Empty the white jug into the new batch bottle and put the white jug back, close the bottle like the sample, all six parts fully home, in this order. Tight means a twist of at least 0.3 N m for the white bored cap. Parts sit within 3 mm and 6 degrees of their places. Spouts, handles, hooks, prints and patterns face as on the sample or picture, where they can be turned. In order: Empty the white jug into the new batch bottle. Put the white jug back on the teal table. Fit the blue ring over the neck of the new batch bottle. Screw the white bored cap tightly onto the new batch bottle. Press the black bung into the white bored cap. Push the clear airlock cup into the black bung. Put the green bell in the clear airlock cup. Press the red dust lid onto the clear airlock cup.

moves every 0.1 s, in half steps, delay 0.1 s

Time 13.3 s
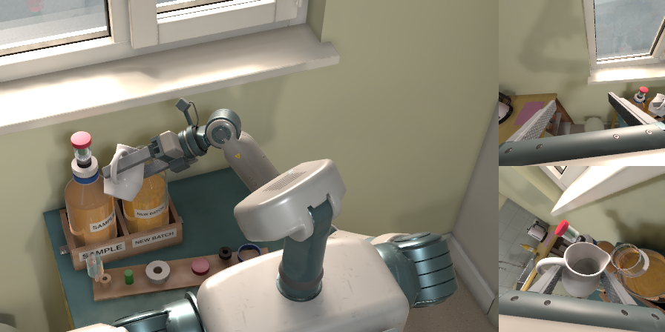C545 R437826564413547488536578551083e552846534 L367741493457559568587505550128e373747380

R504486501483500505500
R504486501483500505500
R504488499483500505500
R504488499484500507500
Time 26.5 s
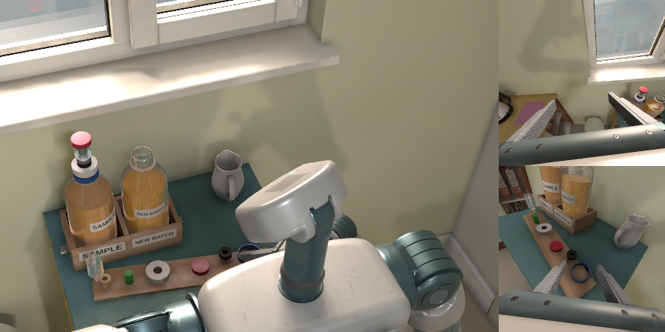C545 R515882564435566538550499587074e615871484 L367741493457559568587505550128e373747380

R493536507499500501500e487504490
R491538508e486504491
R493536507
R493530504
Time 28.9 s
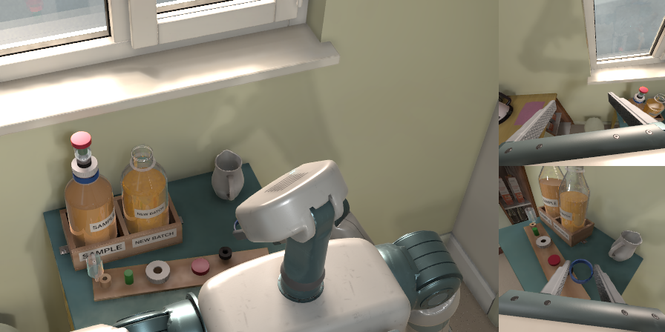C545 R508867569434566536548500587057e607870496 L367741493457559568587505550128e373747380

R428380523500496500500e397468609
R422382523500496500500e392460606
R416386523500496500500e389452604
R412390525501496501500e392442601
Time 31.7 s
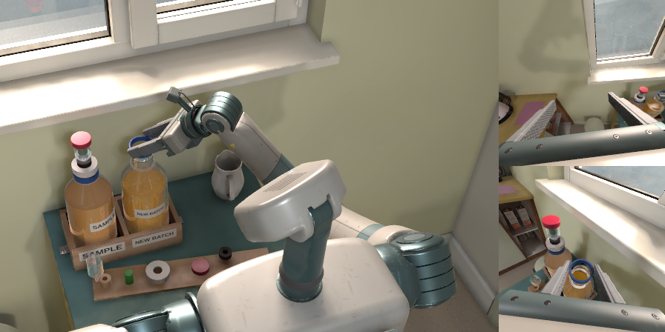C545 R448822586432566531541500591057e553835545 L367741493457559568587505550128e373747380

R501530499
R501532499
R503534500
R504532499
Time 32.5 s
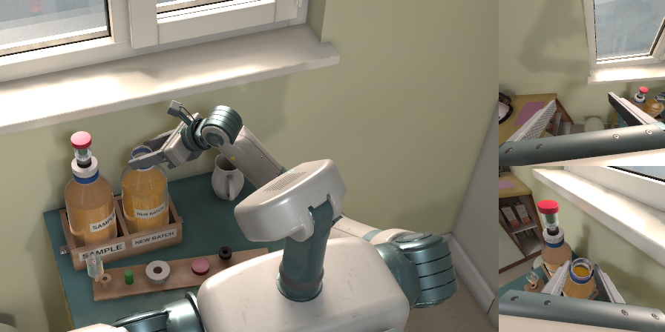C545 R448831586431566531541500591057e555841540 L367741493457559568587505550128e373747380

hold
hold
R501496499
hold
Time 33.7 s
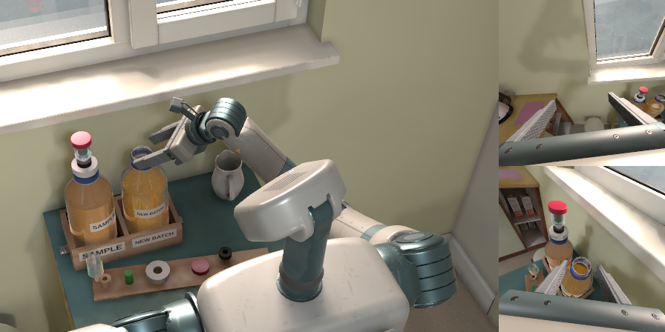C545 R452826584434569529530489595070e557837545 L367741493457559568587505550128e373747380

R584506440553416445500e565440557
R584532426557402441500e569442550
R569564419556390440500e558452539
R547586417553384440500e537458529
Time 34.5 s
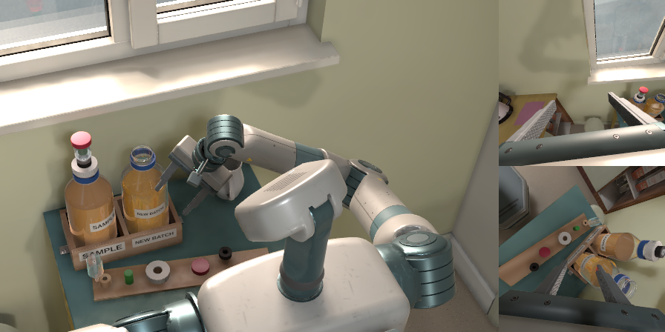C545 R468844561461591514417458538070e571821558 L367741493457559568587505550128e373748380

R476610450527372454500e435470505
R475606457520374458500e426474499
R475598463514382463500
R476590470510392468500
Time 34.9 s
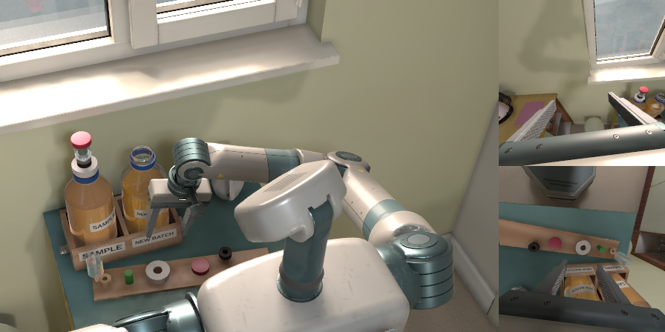C545 R464863553480598506408483466070e562816559 L367741493457559568587505550128e373747380

R480578477504406473500
R486568483503418477500
R490558487500432483500
R494546491500444486500
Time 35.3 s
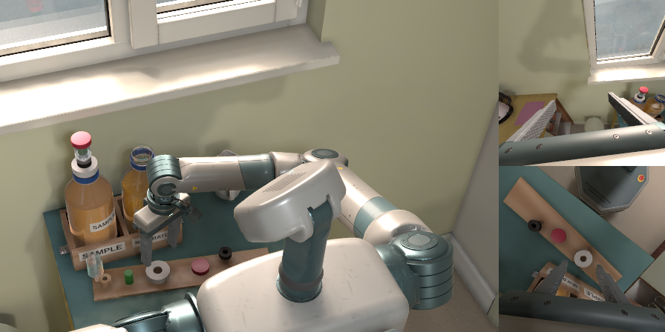C545 R460876550493600501437497423070e551813558 L367741493457559568587505550128e373747380

R500536494499458490500
R501524496499470493500
R501514499499482496500
hold
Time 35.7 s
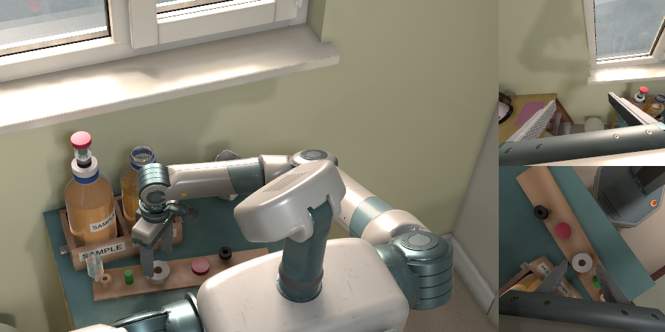C545 R460882549499600500457500410070e545812556 L367741493457559568587505550128e374747380

hold
hold
hold
R503512497
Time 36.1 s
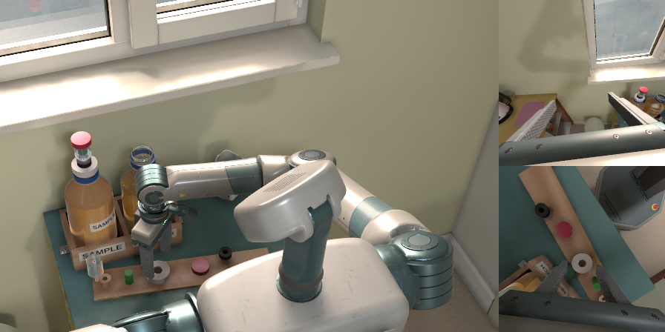C545 R460883549500600500459500409070e544812556 L367741493457559568587505550128e373747380

R503526497e500522489
R503538497501500501500
R504542499
R503538500
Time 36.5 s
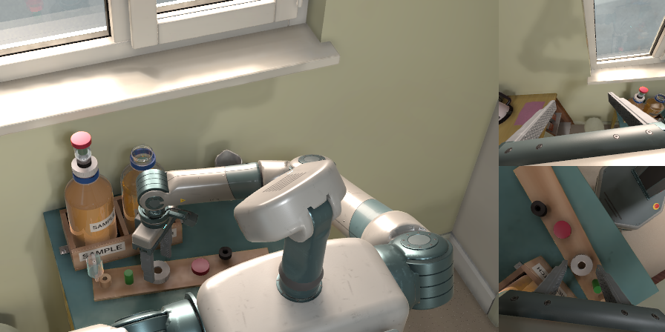C545 R460887549500600500459500409070e545815555 L367741493457559568587505550128e373747380

R503534500
R501520499
R501510499
hold
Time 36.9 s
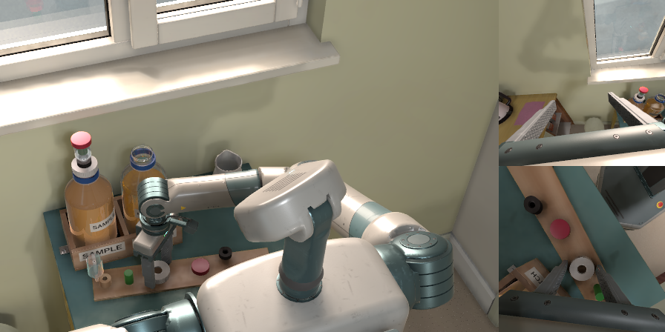C545 R460893549500600500459500409070e545817553 L367741493457559568587505550128e373747380

hold
R503498500500500500475
hold
hold
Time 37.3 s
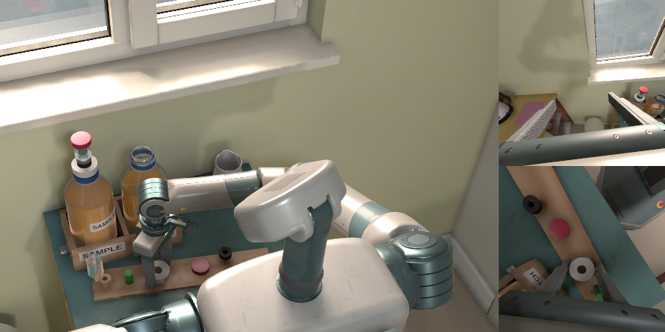C545 R460893549500600500459500409055e545818553 L367741493457559568587505550128e373747380

hold
hold
hold
R501480499
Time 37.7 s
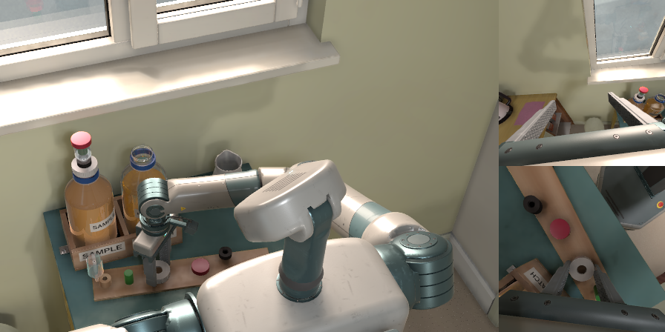C545 R460893549500600500459500409055e545818553 L367741493457559568587505550128e373747380

R501458499500502500500
R501422501
R501394504500504500500
R499374507500504500500e491440523
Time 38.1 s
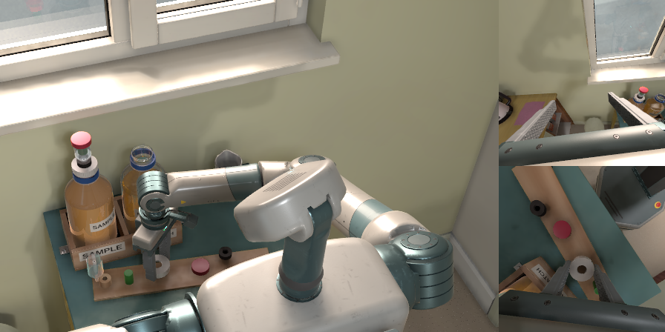C545 R460886549500600500458500409055e545815555 L367741493457559568587505550128e373747380

R497364511500504500500e488434523
R497362517500504500500e487430521
R496362521499506499500e483420520
R496362527e483396522
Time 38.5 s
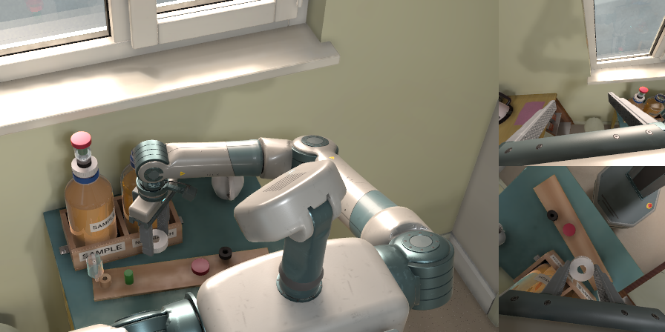C545 R459864551499600500456500410055e544804559 L367741493457559568587505550128e373747380

R493362532500506500500e484390521
R491364540e481392515
R490368547500504500500e482386510
R485372556500504500500e477388503
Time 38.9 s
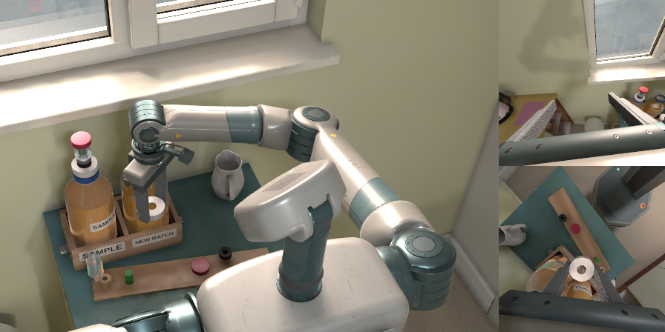C545 R457842557500600500453500412055e542788562 L367741493457559568587505550128e373747380

R482380568500506500500
R479396582500506500500
R478416595501506501500
R476454596
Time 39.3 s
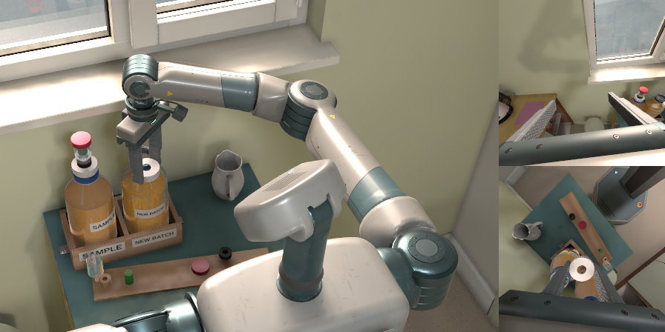C545 R454823569500600499451500413055e539771562 L367741493457559568587505550128e373747380

R481490589503504500500
R487518566
R493528544
R497524523
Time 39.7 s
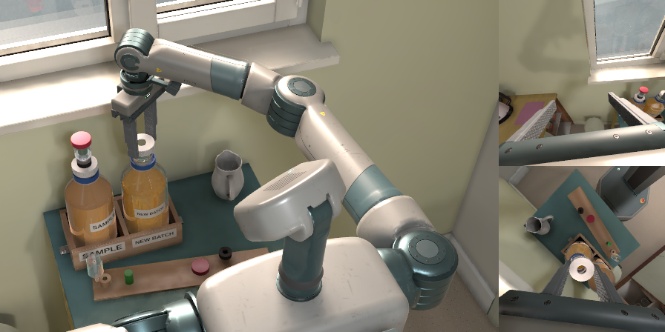C545 R450821582500600499449500414055e532766559 L367741493457559568587505550128e373747380

hold
hold
hold
hold
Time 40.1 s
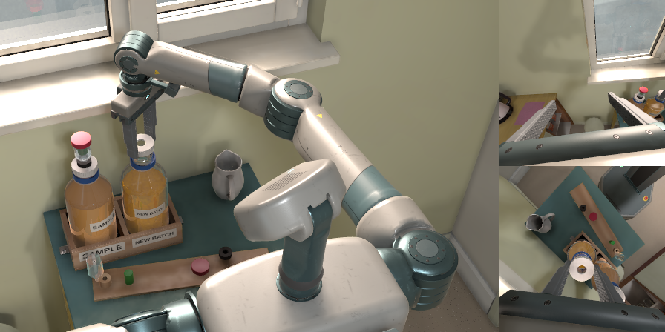C545 R450823585500600500449501414055e531767558 L367741493457559568587505550128e373747380

hold
hold
hold
hold
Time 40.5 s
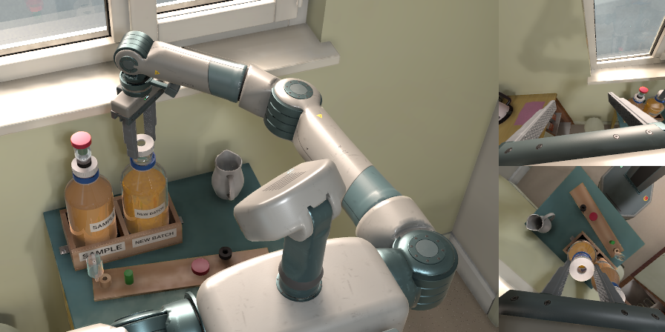C545 R450823585500600500449501414055e531767558 L367741493457559568587505550128e373747380

hold
R504500499
R507504499
R507512499
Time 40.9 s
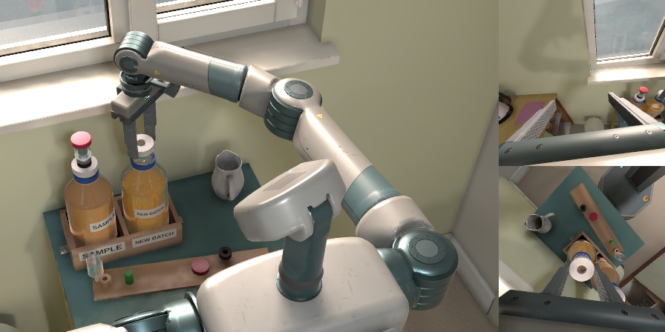C545 R450823585500600500449501414055e531767558 L367741493457559568587505550128e373747380

R506518497
R504522499
R503522497
hold
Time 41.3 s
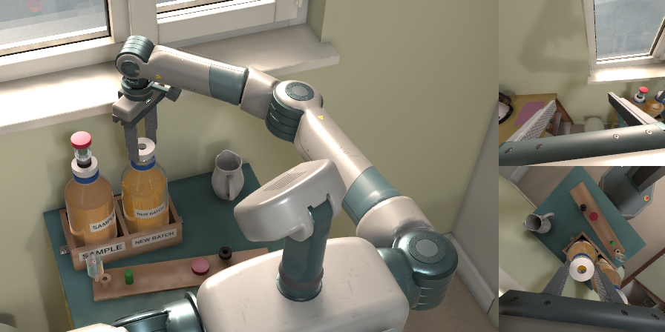C545 R450826585500600500449500414055e531769559 L367741493457559568587505550128e373747380

R504508499500508500500
R504502499500546500500
R503502500500590500500
R503502500500622500500
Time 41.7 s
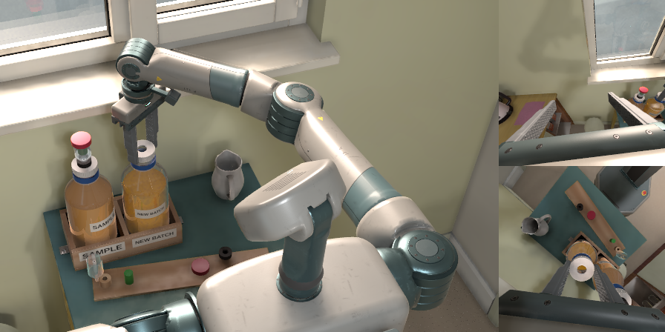C545 R450828584500600500438500421055e532770559 L367741493457559568587505550128e373747380

R503502500500638500500
R503502500500642500500
R503502500500644500500e494516494
R503502500500644500500
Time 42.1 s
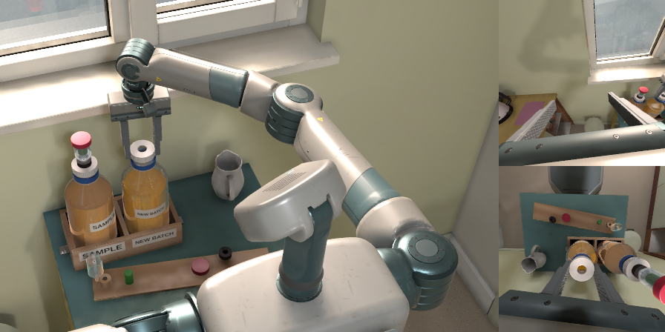C545 R450828584500600500401500486055e531770559 L367741493457559568587505550128e373747380

R504502501500644500500
R504502501500644500500
R504502501500640500500
R504502501500616500500
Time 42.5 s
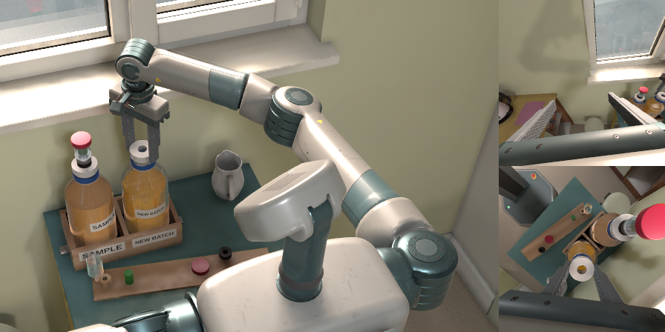C545 R450828584500600500421500562055e531772559 L367741493457559568587505550128e373747380

R504502501500586500500
R504502501500564500500
R506502500500554500500
R506502500500550500500
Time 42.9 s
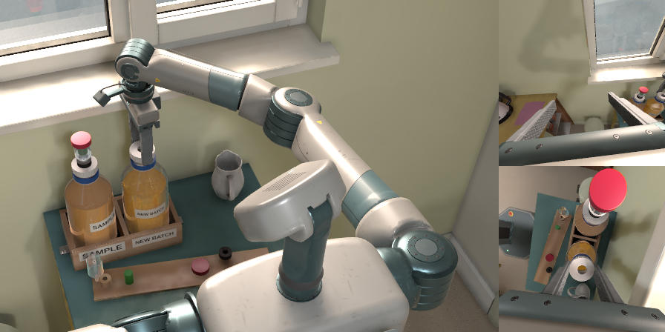C545 R450828585500600500460500592055e531773558 L367741493457559568587505550128e373747380

R506502500500550500500
R506502500500548500500
R506502500500548500500
R506502500500548500500
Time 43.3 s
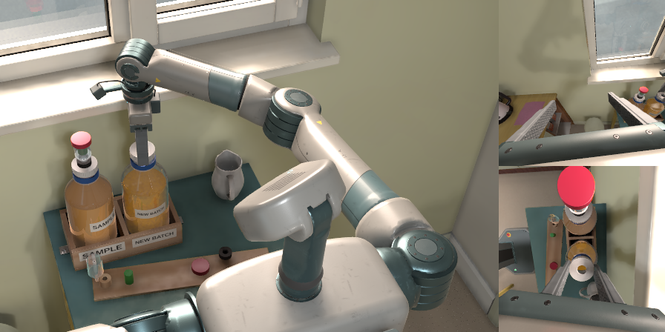C545 R450828585500600500487500599055e531773559 L367741493457559568587505550128e373747380

R506502500500548500500
R506502500500550500500
R506502500500550500500
R506502500500548500500
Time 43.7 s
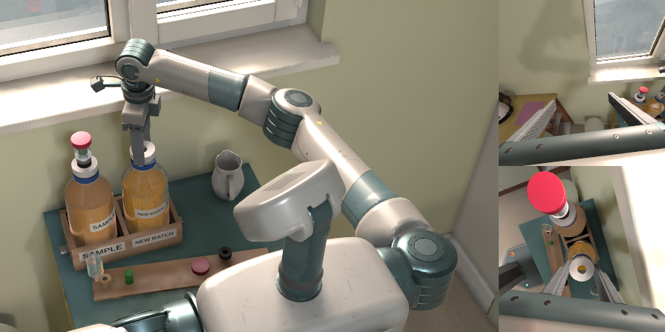C545 R450828585500600500514500599055e531773558 L367741493457559568587505550128e373747380

R506502500500548500500
R506502500500548500500
R506502500500548500500
R506502500500548500500e493512496
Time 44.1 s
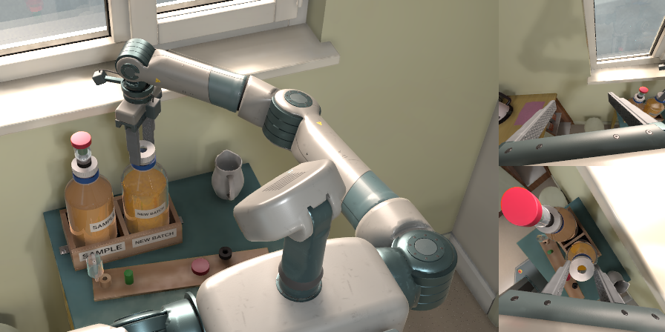C545 R450828585500600500540500592055e531774558 L367741493457559568587505550128e373747380

R506502500500554500500
R506502500500580500500
R507502499500608500500
R507502499500630500500
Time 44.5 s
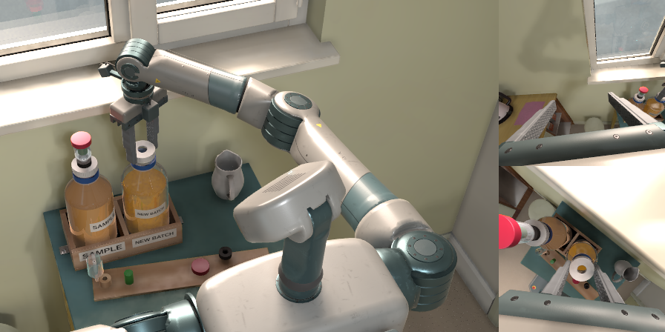C545 R450828585500600500570500572055e530775558 L367741493457559568587505550128e374747379

R507502499500640500500
R507502499500644500500
R506502497500644500500e493522493
R506502497500644500500
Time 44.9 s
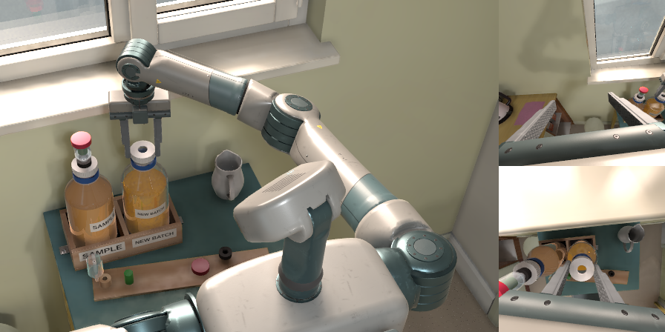C545 R450828585500600500600500502055e530776558 L367741493457559568587505550128e374747379

R504502499500644500500
R504502499500644500500
R503502497500644500500
R503502497500646500500
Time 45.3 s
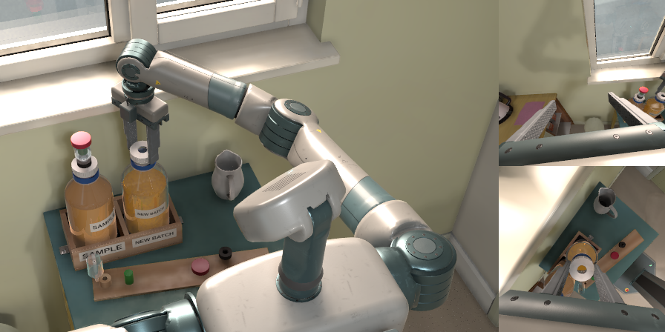C545 R450829585500600500570500429055e530779558 L367741493457559568587505550128e373747380

R503502497500638500500
R504502499500600500500
R504502499
R504502499500522500500
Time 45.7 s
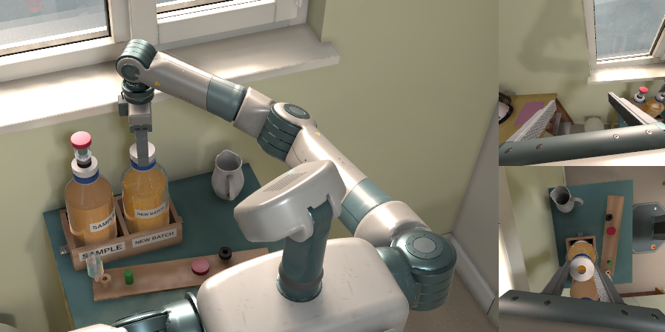C545 R450829585500600500509500400055e529781557 L367741493457559568587505550128e373747380

hold
hold
hold
R504500499500502500511
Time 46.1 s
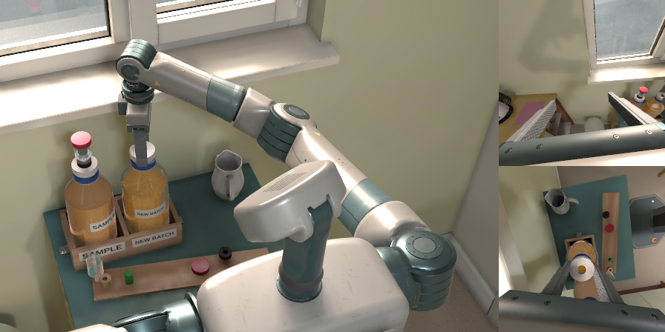C545 R450829585500600500503500400055e529782557 L367741493457559568587505550128e373747380

R504498499500494500500
R504498499501456501500
R504494499501412501500
R504496499501380501500
